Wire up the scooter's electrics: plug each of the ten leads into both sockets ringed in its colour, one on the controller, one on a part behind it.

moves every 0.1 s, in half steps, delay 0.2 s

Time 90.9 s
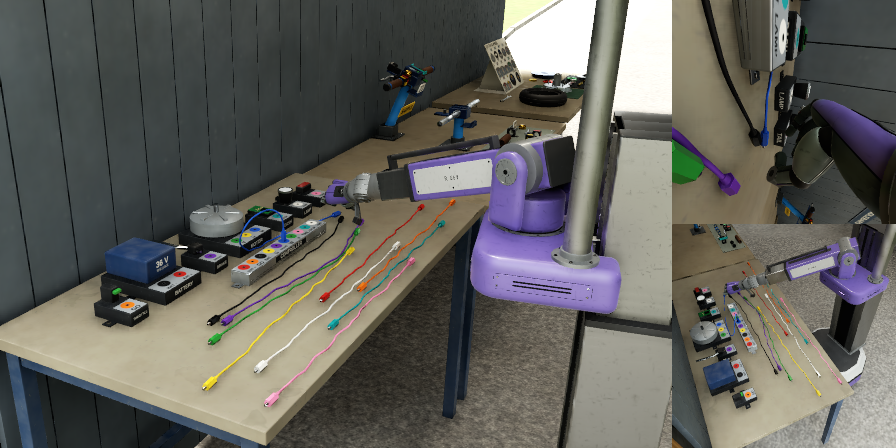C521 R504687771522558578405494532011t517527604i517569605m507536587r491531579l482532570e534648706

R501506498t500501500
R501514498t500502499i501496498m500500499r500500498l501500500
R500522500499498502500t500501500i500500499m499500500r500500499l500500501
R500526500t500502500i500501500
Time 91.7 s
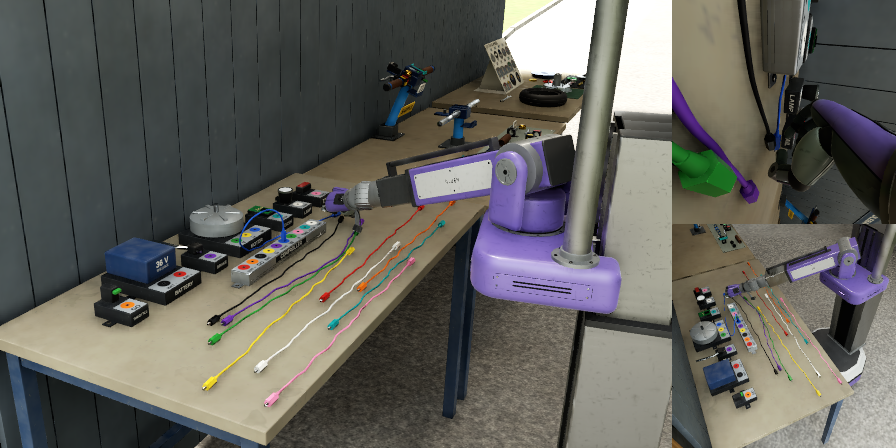C521 R504694771521559578405493531005t517530604i518565605m506536587r491532578l481532570e535653706

R501520498
R500512500
hold
Rt503499501
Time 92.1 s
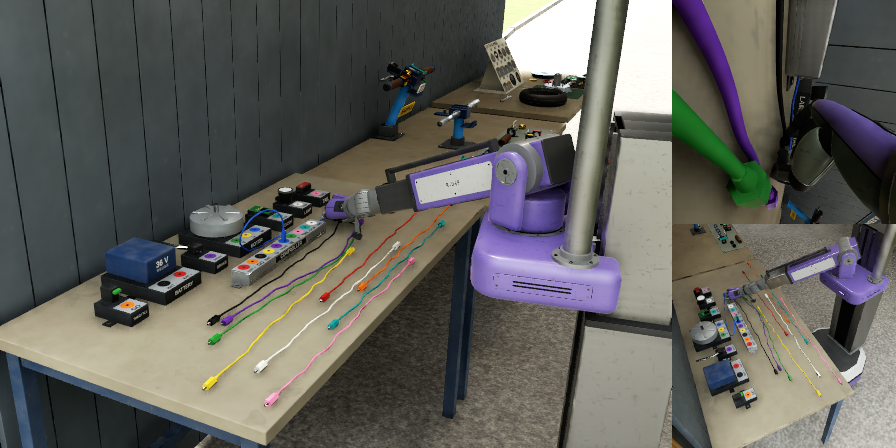C521 R504699770521559578405493531005t516531603i518565605m506536587r491532578l481532571e534658706

Rt503498502
Rt504498502
Rt503500502i500499500
Rt503504501i501496499
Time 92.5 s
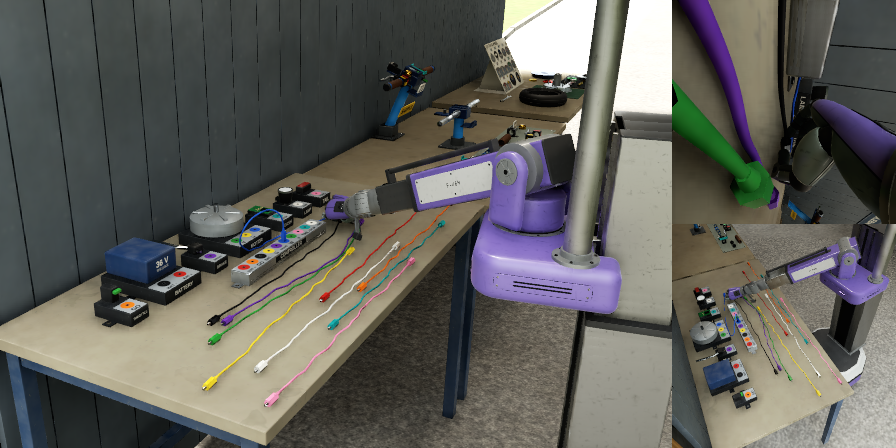C521 R504699770521559578405493531005t515531603i518566605m506536587r491532578l481532571e534658706

hold
Ri501495500
Rt502503501
Ri500495499
Rt502500500
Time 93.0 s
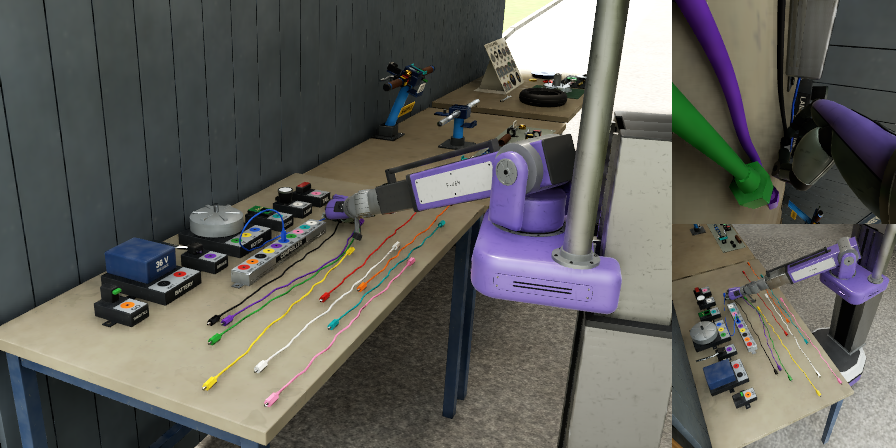C521 R504699770521559578405493531002t515533603i518564605m506536587r491532578l481532571e534658706

Ri501497498m500500499l501500500
Rt503502498i501495497m500499496r500499496l501500497
Rt503506497i502492496m500498496l502499496
Rm500498496r500499496
R502502501m500498496r500499496l502500496
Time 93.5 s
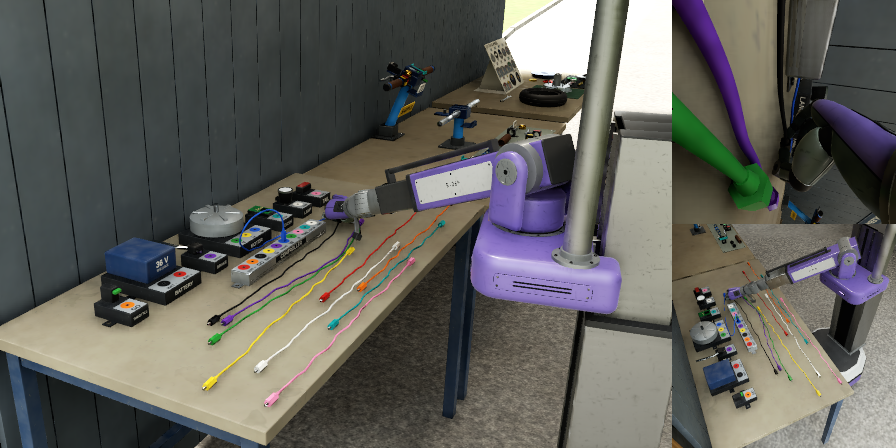C521 R504699770521559578405493531000t515534603i518563604m506536586r491531577l482532570e534658707

Rm500498496r500499496l502500496
Rm500499496r500499496l501499496
R500500500t502505498i501492497m500499496r500499496l501499496
R500492500m500499496r500499496l500499496
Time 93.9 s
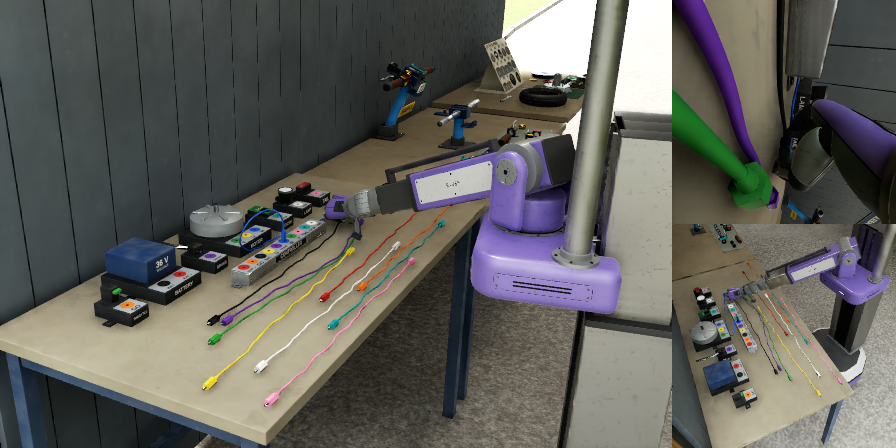C521 R504699770521559578405493531000t516535603i519562604m506533580r492530573l483531564e534658707

R501480498t502506498m500499496r500499496
R501472498t501505498i501494497m500499496r500499496l500501498
R501470498t500503498i500497498m500500496r500500496
R501480498i500498499m500501498l501501500
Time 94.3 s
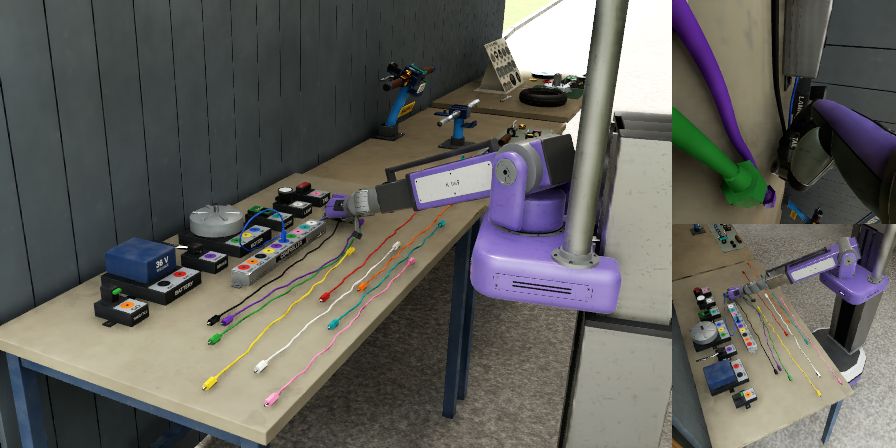C521 R504697770521559578405493531000t517535604i519561604m507532575r492529568l483530559e535656706

Rt500502498m500501500r500501499l501500502
Rm500501502l500500503
Rr500501500l500500503
Rt499503498i501496498m500500502l500500503
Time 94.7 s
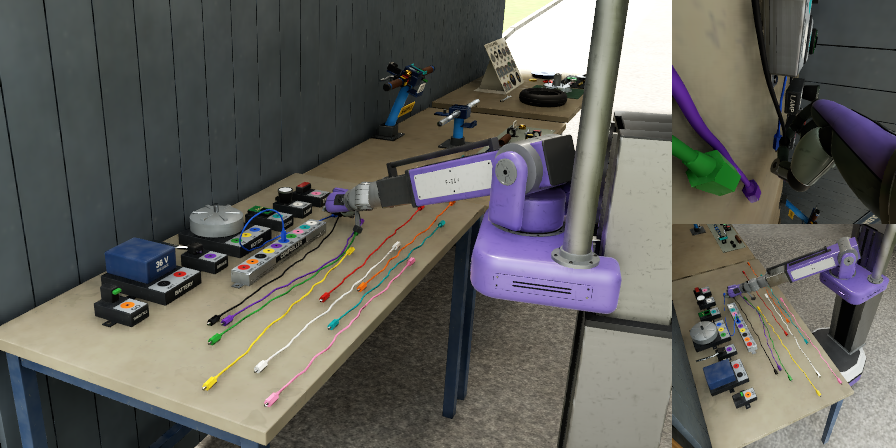C521 R504694770521559578405493531000t518535604i518562604m507533572r492529566l483531558e535653706

R500494500t499506497i501493497
R500488500t500509496i502490495m500500499r500500497l501500500
R501476498t501509495m500500498l501500499
R501466498t501510495i502490495m500500497r500500496l501500498
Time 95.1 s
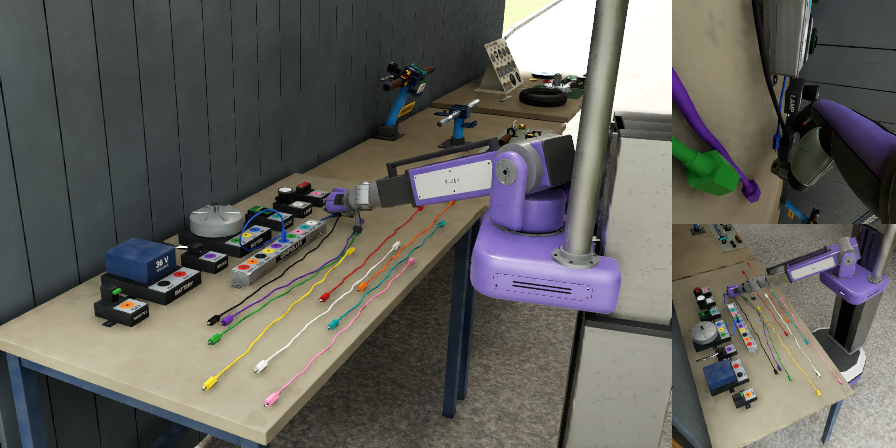C521 R504693770521559578405493531000t517535603i518561604m507533574r492529567l483531560e535653706

R499460492496500499500m500500497
R495458484492500501500
R492456471487498500500t501511494
R488452460483496499500
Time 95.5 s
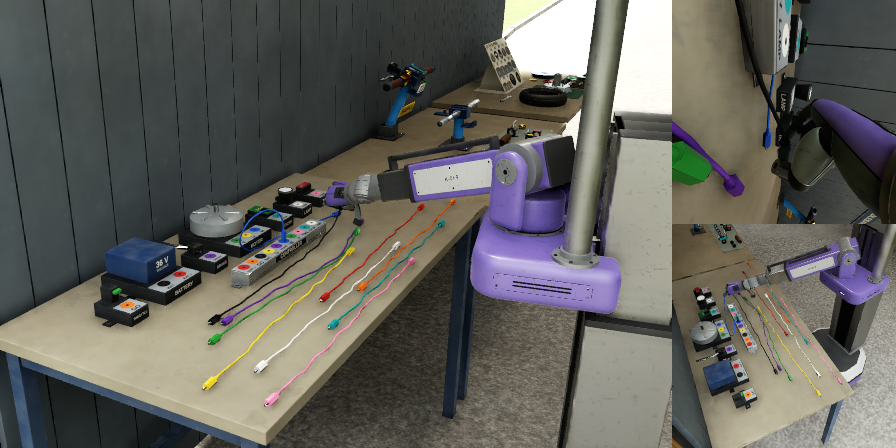C521 R504687770521560577405494531000t517535604i519560604m507533571r492529565l483531558e535647705

R481448445476494499500
R477444435469492501500t502512493r499500498
R471440420462492501500t502514491i502488493
R467440412457490500500t502516490i503487492
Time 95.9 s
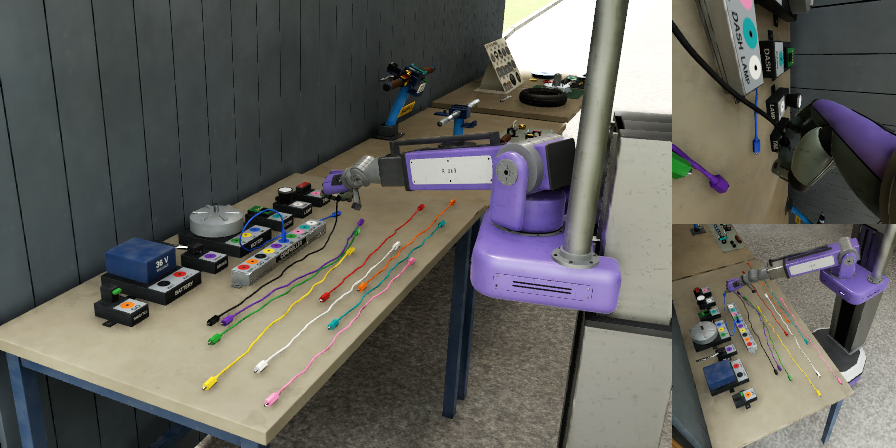C521 R502678761520568570404498529000t516535604i519560604m507533570r493529565l483531557e534635702

R465442405456490499500t502518488i503485490
R463444404453490499500t503519486i504484489
R463450404451492498500t503521485i504482488
R462456405450492499500
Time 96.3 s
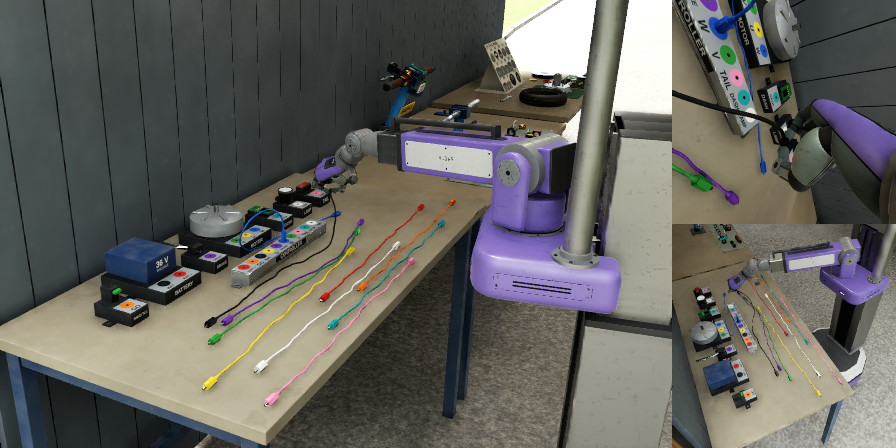C521 R495666743517585549403506522000t516535604i519559603m507533570r492529564l483530557e531617696

R459464406452492501500
R458472407453490499500t503521484
R455482407453490499500
R453490411453492499500
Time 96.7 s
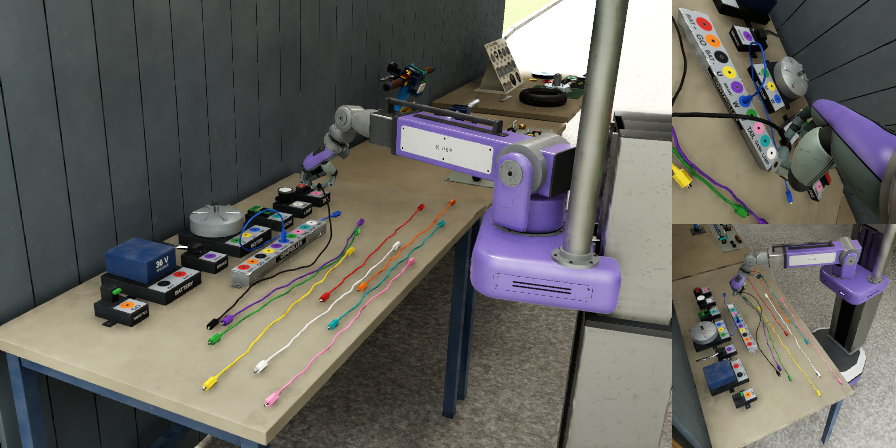C521 R487657721515597519402513512000t517536604i519559604m507533570r492529564l483530557e525605694

R449498413451492498500
R446504416451492498500
R440510421451492498500
R434514429453492499500
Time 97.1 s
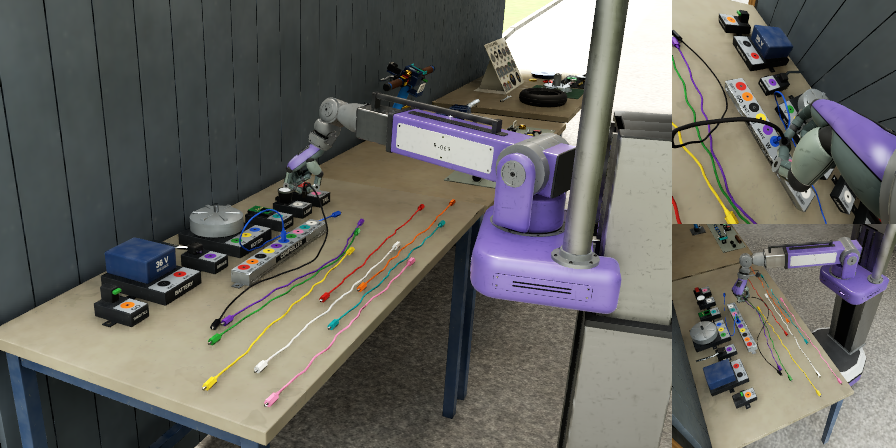C521 R478655700517598489401517500000t517536604i519559604m507533570r492529564l483530557e516602693

R430516446457492500500
R433520466460494500500
R438524485466496499500
R447530500473496499500
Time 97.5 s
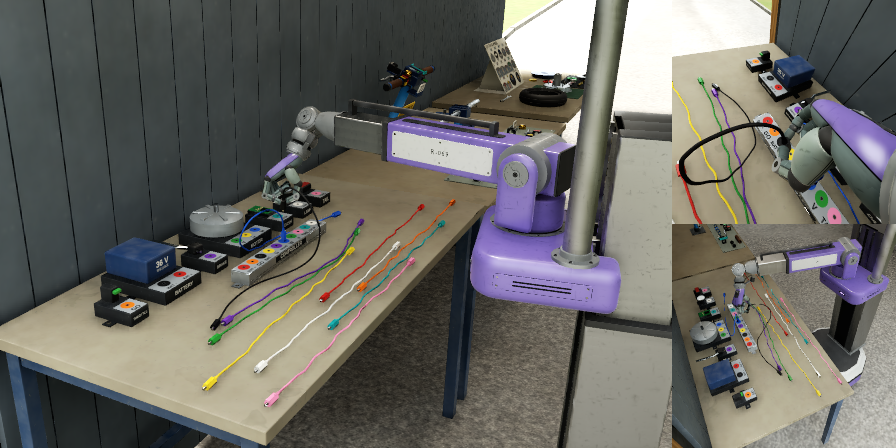C521 R465657684520589459402516487000t517536604i519559604m507533570r492529564l483530557e501609696

R461538508481498498500
R473550509486498499500t502518486i503485492m500500499l500500499
R485562506i503486492
R495572504t502519484i504484490
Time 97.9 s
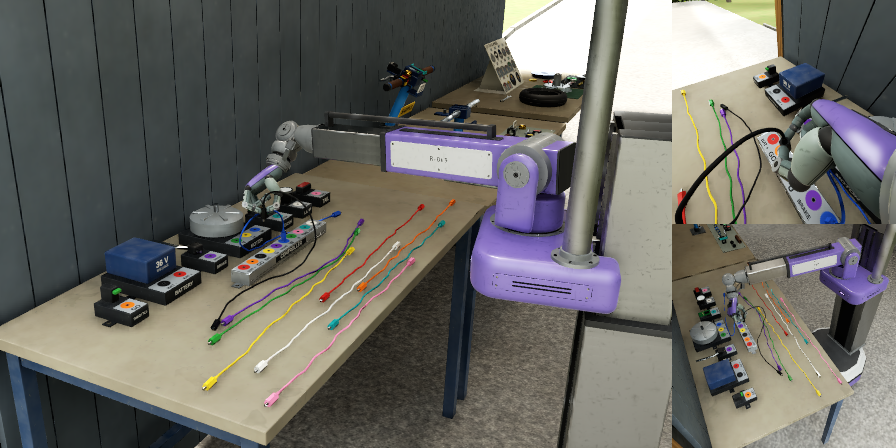C521 R453663682523579443403514480000t517536604i519559604m507533570r492529564l483530557e488619703

R502568501t504521485i505480485l501500501
R502558501500502500500
R503540500
R503526500500500500500t502521486i504481487
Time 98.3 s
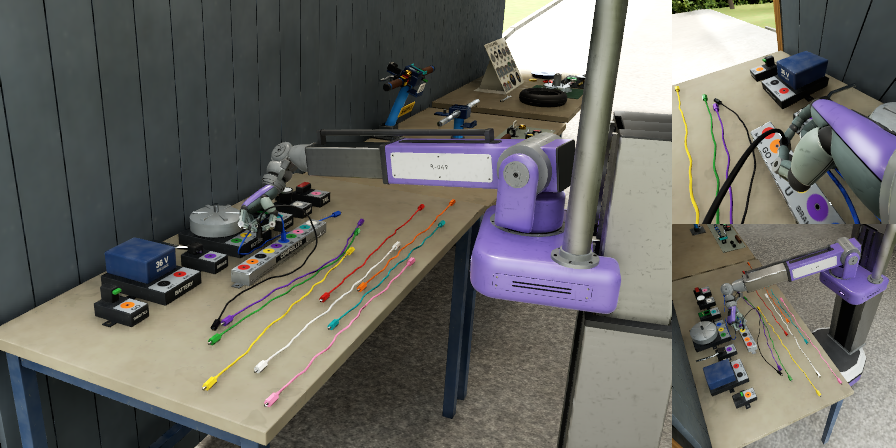C521 R451677682524577441403514479000t517536604i519559604m507533570r492529563l482530556e486632706

Rt501516489i503485490l501501500
Rt500512493i502490494m500499499r500499498l501501499
Rt500511493m500500499l501500500
Rr500500499
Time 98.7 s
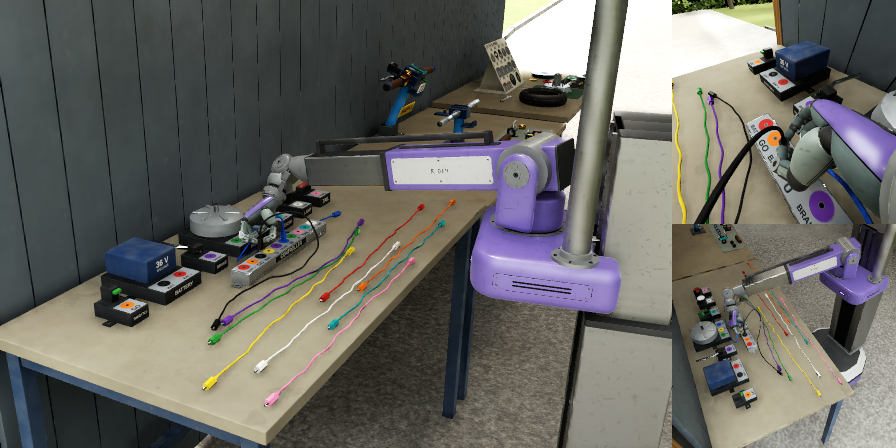C521 R451683682524577440403514480000t518536605i519559603m507533570r492529563l482531556e486638706

Ri502490495m500500501
hold
hold
R502498501
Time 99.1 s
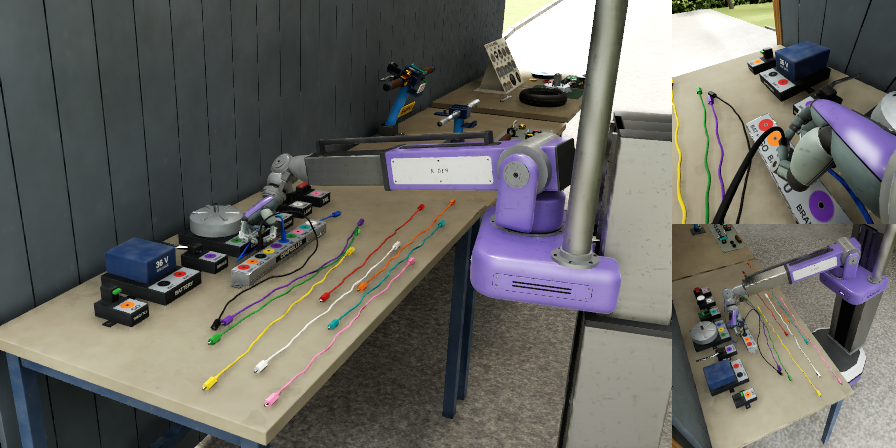C521 R451683682523577440403514480000t518535605i519559604m507532569r492529563l483531555e486637706

hold
hold
hold
hold
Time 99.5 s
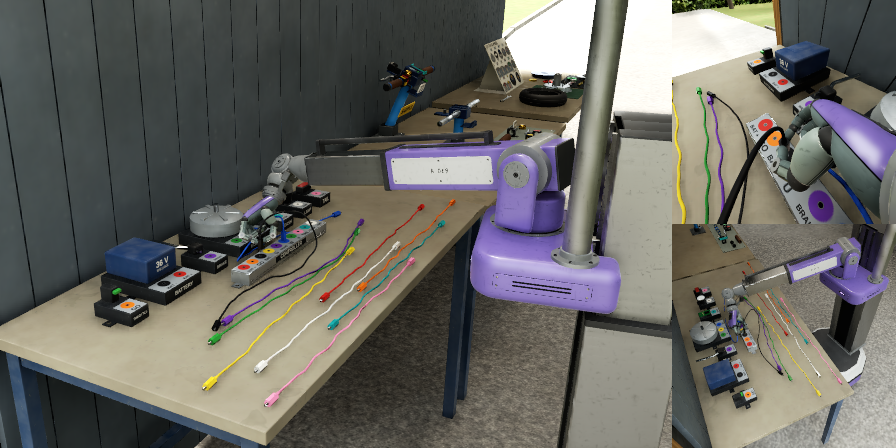C521 R451683683523577440403514480000t518535605i519559604m507532570r492529563l483531556e486637706

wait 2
R503500500
R503502500503500500500
R503506500
R502510501503500500500
